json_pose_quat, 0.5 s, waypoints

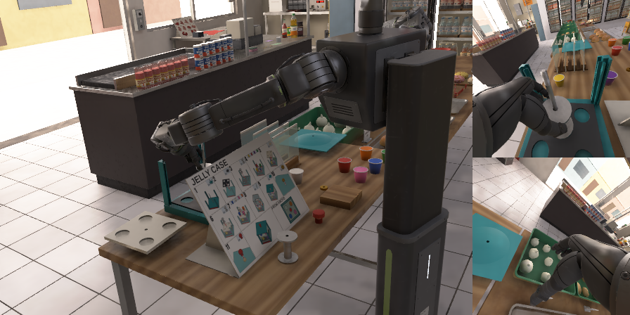R 571 -581 293, -1 0 -100, 100 0 -1, 81, tips 13 -10 103, 18 89 104, 3 90 105, -11 90 102, -24 88 86. L 521 278 156, -32 -33 -89, -71 70 -1, 36, tips 13 -7 105, 13 -72 105, 5 -38 53, -9 -36 47, -18 -35 43. Base. Camera -721 1066 763, 74 -56 -37, -62 -78 -8
{"right": {"position": [0.571, -0.581, 0.293], "rotation": [0.003, -0.707, -0.707, 0.002], "gripper": 0.081, "thumb": [0.013, -0.010, 0.103], "index": [0.018, 0.089, 0.104], "middle": [0.003, 0.090, 0.105], "ring": [-0.011, 0.090, 0.102], "little": [-0.024, 0.088, 0.086]}, "left": {"position": [0.521, 0.278, 0.156], "rotation": [0.216, 0.373, -0.898, 0.093], "gripper": 0.036, "thumb": [0.013, -0.007, 0.105], "index": [0.013, -0.072, 0.105], "middle": [0.005, -0.038, 0.053], "ring": [-0.009, -0.036, 0.047], "little": [-0.018, -0.035, 0.043]}, "base": [0.000, 0.000, 0.000]}

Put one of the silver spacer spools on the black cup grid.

{"left": {"position": [0.521, 0.278, 0.118], "rotation": [0.214, 0.374, -0.898, 0.092], "gripper": 0.020, "thumb": [0.014, -0.017, 0.104], "index": [0.014, -0.062, 0.106], "ring": [-0.009, -0.036, 0.046]}}
